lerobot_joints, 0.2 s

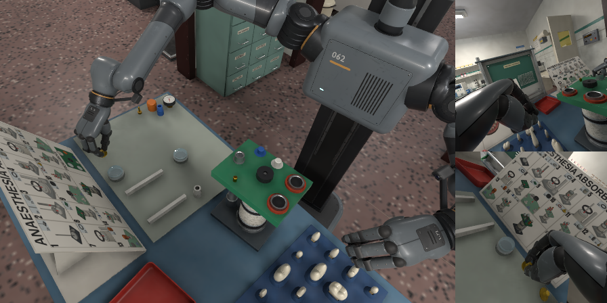R joints 79 90 -100 89 105 -26 0, 632 -478 56, 4 1 -100, 98 18 4, 0, tips 16 39 123, 25 59 124, 6 51 124, -13 41 61. L joints 11 43 7 135 66 -68 22, 529 177 235, 23 -53 -82, -84 32 -44, 0, tips 16 -38 123, 24 -49 124, 6 -50 124, -13 -51 121. Torso joints 609. Base. Camera 849 101 723, -53 -35 -77, -62 78 7
{"right_j1.pos": 79.2, "right_j2.pos": 89.9, "right_j3.pos": -100.4, "right_j4.pos": 89.1, "right_j5.pos": 105.2, "right_j6.pos": -25.8, "right_j7.pos": -0.2, "right_grip.pos": 0, "right_thumb_x.pos": 16.2, "right_thumb_y.pos": 38.6, "right_thumb_z.pos": 123.1, "right_index_x.pos": 24.6, "right_index_y.pos": 58.8, "right_index_z.pos": 124.4, "right_middle_x.pos": 5.6, "right_middle_y.pos": 50.8, "right_middle_z.pos": 124.2, "right_ring_x.pos": -13.3, "right_ring_y.pos": 40.7, "right_ring_z.pos": 61.2, "left_j1.pos": 11.5, "left_j2.pos": 42.6, "left_j3.pos": 7.4, "left_j4.pos": 135.4, "left_j5.pos": 66.1, "left_j6.pos": -67.9, "left_j7.pos": 22.4, "left_grip.pos": 0, "left_thumb_x.pos": 15.7, "left_thumb_y.pos": -38.2, "left_thumb_z.pos": 123.2, "left_index_x.pos": 23.6, "left_index_y.pos": -49.0, "left_index_z.pos": 124.4, "left_middle_x.pos": 5.6, "left_middle_y.pos": -50.1, "left_middle_z.pos": 124.0, "left_ring_x.pos": -13.0, "left_ring_y.pos": -51.5, "left_ring_z.pos": 121.0, "t1.pos": 609.5, "forward.pos": 0.0, "left.pos": 0.0, "turn_left.pos": 0.0}

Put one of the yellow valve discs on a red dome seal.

{"right_j1.pos": 79.8, "right_j2.pos": 90.5, "right_j3.pos": -99.6, "right_j4.pos": 89.4, "right_j5.pos": 105.5, "right_j6.pos": -27.2, "right_j7.pos": -0.4, "right_grip.pos": 0, "right_thumb_x.pos": 16.7, "right_thumb_y.pos": 41.2, "right_thumb_z.pos": 122.1, "right_index_x.pos": 24.6, "right_index_y.pos": 55.3, "right_index_z.pos": 123.4, "right_middle_x.pos": 5.6, "right_middle_y.pos": 50.8, "right_middle_z.pos": 124.4, "right_ring_x.pos": -13.2, "right_ring_y.pos": 41.5, "right_ring_z.pos": 59.7, "left_j1.pos": 11.5, "left_j2.pos": 42.7, "left_j3.pos": 7.3, "left_j4.pos": 135.4, "left_j5.pos": 66.0, "left_j6.pos": -67.9, "left_j7.pos": 22.4, "left_grip.pos": 0, "left_thumb_x.pos": 15.8, "left_thumb_y.pos": -41.2, "left_thumb_z.pos": 122.4, "left_index_x.pos": 23.6, "left_index_y.pos": -51.9, "left_index_z.pos": 124.3, "left_middle_x.pos": 5.6, "left_middle_y.pos": -49.9, "left_middle_z.pos": 123.3, "left_ring_x.pos": -13.5, "left_ring_y.pos": -52.1, "left_ring_z.pos": 121.1, "t1.pos": 609.4, "forward.pos": 0.0, "left.pos": 0.0, "turn_left.pos": 0.0}
